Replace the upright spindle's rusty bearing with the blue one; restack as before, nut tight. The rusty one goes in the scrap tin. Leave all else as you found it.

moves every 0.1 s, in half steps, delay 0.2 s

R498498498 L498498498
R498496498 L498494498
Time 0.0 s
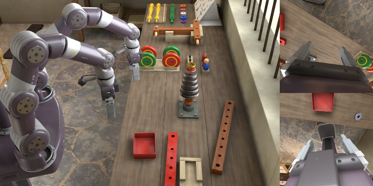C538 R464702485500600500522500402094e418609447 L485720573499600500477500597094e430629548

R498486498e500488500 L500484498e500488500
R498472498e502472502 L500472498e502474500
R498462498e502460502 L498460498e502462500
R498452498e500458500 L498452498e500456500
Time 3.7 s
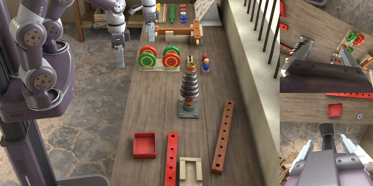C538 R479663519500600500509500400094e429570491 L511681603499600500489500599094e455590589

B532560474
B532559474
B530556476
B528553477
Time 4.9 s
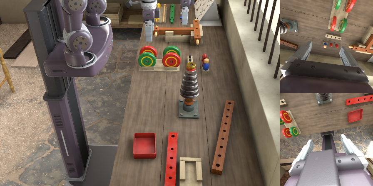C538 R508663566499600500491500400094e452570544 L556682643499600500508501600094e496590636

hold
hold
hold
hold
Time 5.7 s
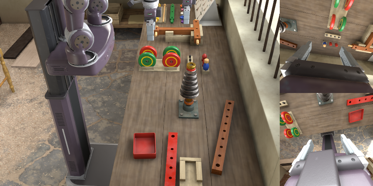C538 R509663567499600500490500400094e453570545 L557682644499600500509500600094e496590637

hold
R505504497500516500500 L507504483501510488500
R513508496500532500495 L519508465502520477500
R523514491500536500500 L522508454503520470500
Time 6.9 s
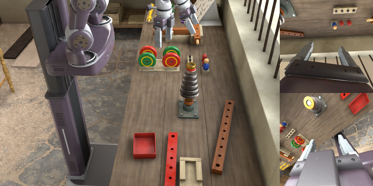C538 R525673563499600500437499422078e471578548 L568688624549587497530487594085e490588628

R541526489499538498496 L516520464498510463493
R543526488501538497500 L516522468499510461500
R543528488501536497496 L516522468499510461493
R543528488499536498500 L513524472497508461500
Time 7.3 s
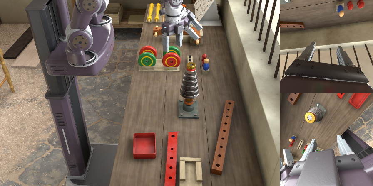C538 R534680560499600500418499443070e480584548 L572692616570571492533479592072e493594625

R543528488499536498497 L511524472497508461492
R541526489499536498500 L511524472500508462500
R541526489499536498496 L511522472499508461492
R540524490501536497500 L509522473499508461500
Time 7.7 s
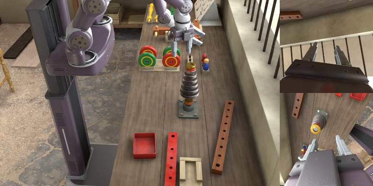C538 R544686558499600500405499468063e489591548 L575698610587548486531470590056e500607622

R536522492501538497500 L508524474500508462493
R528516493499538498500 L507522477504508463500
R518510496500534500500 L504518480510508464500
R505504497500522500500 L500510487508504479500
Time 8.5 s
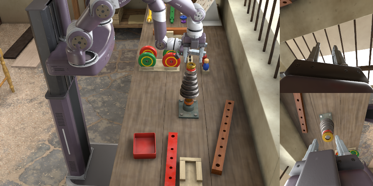C538 R555693555499600500400499510059e496599547 L579705602597511479524455586041e507631617

hold
hold
R496498500 L497498499
hold
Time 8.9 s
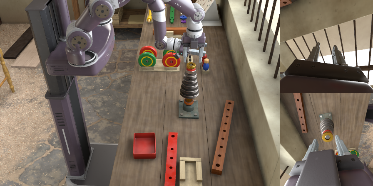C538 R555693555500600500400500510059e496599547 L579705602597511479524455586041e507631618

hold
hold
hold
R496512500500516500500
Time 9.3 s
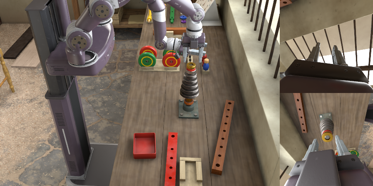C538 R555693555500600500400500510059e496599547 L579705602597511479524455586041e507631617

R493528499500530500500
R490534498500536500500
R490532498501534497500
R493518499501522497500
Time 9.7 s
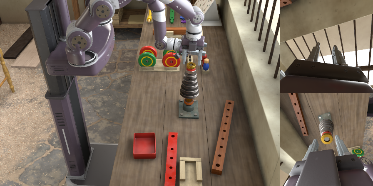C538 R554698555499600500404499528059e497601548 L579705602597511479524455586041e507631617

hold
hold
R498498501500500500460
R498498501500500500460
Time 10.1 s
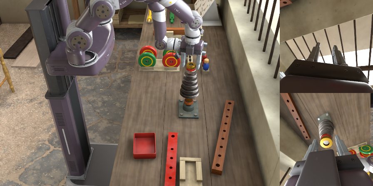C538 R553701555500600500407500537059e497602548 L579705602597511479524455586041e507631617

R498498501500498500460
R496498500500498500490
R496498500500492500490
R496498500500454500490
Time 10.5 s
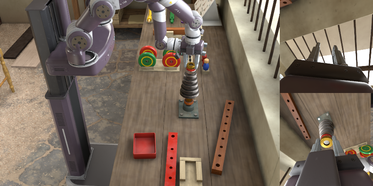C538 R554701555500600500407500537040e497602548 L579705602597511479524455586041e507631617

R496498500498410501500
R496498500498390501500
R494498501498386501500
R494498501498388501500
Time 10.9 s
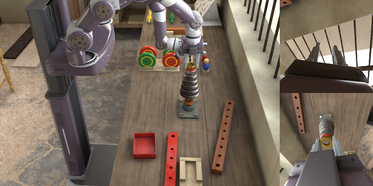C538 R554701555500600500401500484040e497602548 L579705602597511479524455586041e507631617

R492498502498388501500
R491498500498388501500
R491498500498388501500
R488498499498388501500
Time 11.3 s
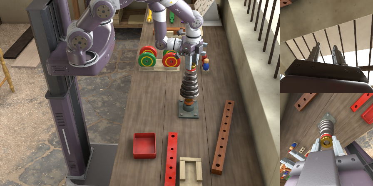C538 R554701555501600500446500416040e497602548 L579705602597511479524455586041e507631617

R488498499498390501500
R489498496499390503500
R489498496499388503500
R488498494496390502500
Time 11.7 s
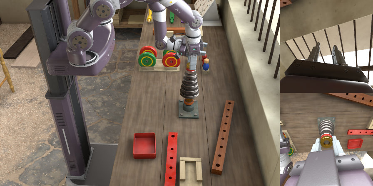C538 R554700556501600501536500407040e497602548 L579705602597511479524455586041e507631617

R488498494496390502500
R490498494496388502500
R489498492496388502500
R491498491497390499500
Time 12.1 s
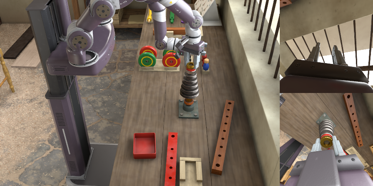C538 R554700556500600502589500455040e497602548 L579705602597511479524455586041e507631617

R491498491497388499500
R493498490497390499500
R496498491497388499500
R496498491496388497500
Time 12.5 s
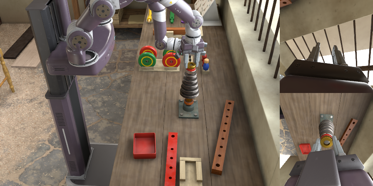C538 R553700556499600501594500535040e497602547 L579705603597511479524455586041e507631617

R496498491498390496500
R497498493499390498500
R498498492499398498500
R499498494499436498500
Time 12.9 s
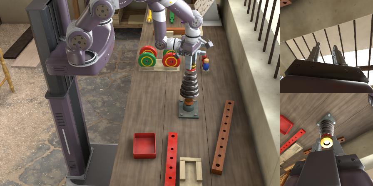C538 R553700556499600500528500596040e497602548 L579705602597511479524455586041e507631617

hold
hold
R497498495499498498500
hold
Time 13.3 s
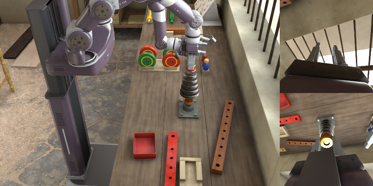C538 R553700555499600500509500600040e497602548 L579705602597511479524455586041e507631617

R498498496499500498512
hold
R498498496
hold
R497498499500506500500
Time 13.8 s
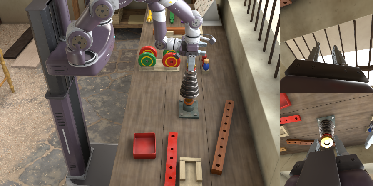C538 R553700555500600500509500600052e497602548 L579705602597511479524455586041e507631617

R498498501500546500500
R498498501500588500500
R497498499500604500500
R497498499500608500500
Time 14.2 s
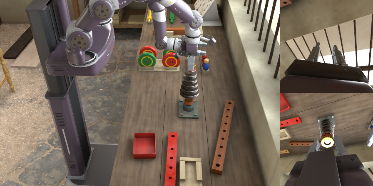C538 R553700555500600500533500595052e497602548 L579705602597511479524455586041e507631617

R497498499500612500500
R498498501500610500500
R498498501499608498500
R497500499500608500500
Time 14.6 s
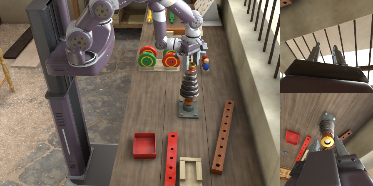C538 R553700555499600500592500540052e497602548 L579705602597511479524455586041e507631617

R497498499502608499500
R497498499500610500500
R498498501500610500500
R498498501500610500500
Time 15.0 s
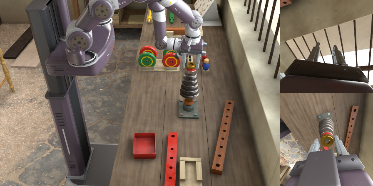C538 R553700555500600500591500460052e497602547 L579705602597511479524455586041e507631617

R498498501500608500500
R497498499500610500500
R497498499500608500500
R497498499500610500500 L497498499505502497500
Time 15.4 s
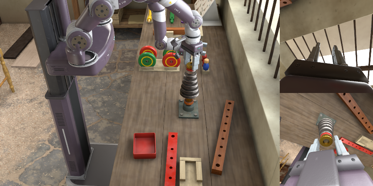C538 R553700555500600500532500405052e497602548 L579705602597511479524455586041e507631617

R498498501502610499500 L497498499538504491500
R498498501501608497500 L498498501574508483500
R497498499500610500500 L498498501590510479500
R497498499500610500500 L497498499593510480500
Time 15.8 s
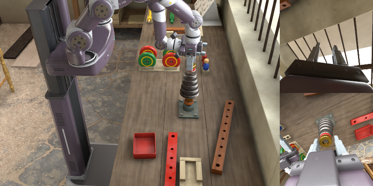C538 R553700555500600500451500413052e497602548 L579705602597510479523438575041e507632618

R497498499500610500500 L497498499591508481500
R497498499500608500500 L497498499590508479500
R497498499500610500500 L497498499592510478500
R498498501500610500500 L498498501590510479500
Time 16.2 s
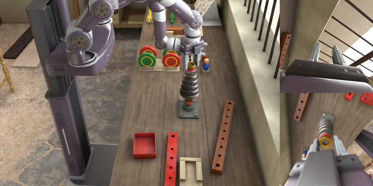C538 R553700555500600500402500478052e497602548 L579705602597511479514402515041e507631618

R498498501500610500500 L498498501592510478500
R498498501499608498500 L497498499592510478500
R497498499499610498500 L497498499593510480500
R496498500500602500500 L497498499584508482500
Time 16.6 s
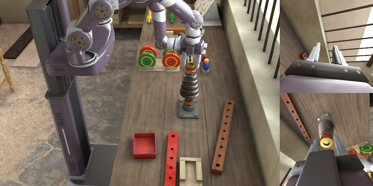C538 R553700555500600500424500565052e497603548 L579705602597510478495419441041e507632618

R496498500500564500500 L498498501554504488500
R497500499500522500500
hold
R498498501500500500460
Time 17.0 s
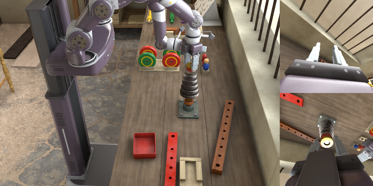C538 R553700555499600500464500593052e497603548 L579705602597511479487451414041e507632618

R498496501499500498460
R499498498499498498460
hold
R499498498500492500500 L496500497500502500500
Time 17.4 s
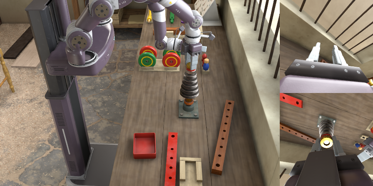C538 R553700555500600500464500593041e497603548 L579705602597511479487450414041e507632618

R499498498500454500500 L489510490504510498500
R499498498500412500500 L480522481507518497500
R497498499500394500500 L472532474510524493500
R497498499500390500500 L467540467511530490500
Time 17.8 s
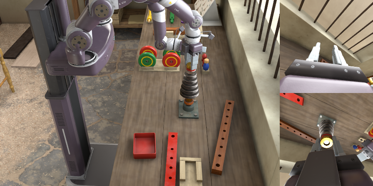C538 R553700555500600500443500582041e497603548 L577707601596510474482452414041e507634619

R497498499500392500500 L462542467512532492500
R496498500500390500500 L460542468512534492503
R496498500500390500500 L461542470511534490500
R494498501500390500500 L460542468510532489500
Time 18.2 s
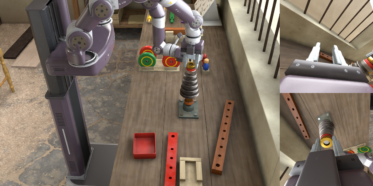C538 R554700555500600500401500513041e497602548 L571716594589508455461461417043e509644622

R494498501500392500500 L460540468507532488500
R491498500500390500500 L460542468508534489500
R491498500500390500500 L459540471508532489500
R490498498498392501500 L459540471507532488500
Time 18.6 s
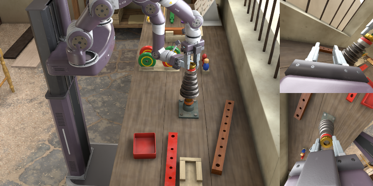C538 R554700555500600500424500435041e497602548 L563726587576505435439470427044e509656626

R492498497498392501500 L459540469507532486500
R492498497499388503500 L459542469507532486500
R491498495498388501500 L459542469507534486500
R491498495498392501500 L461538470506532488500
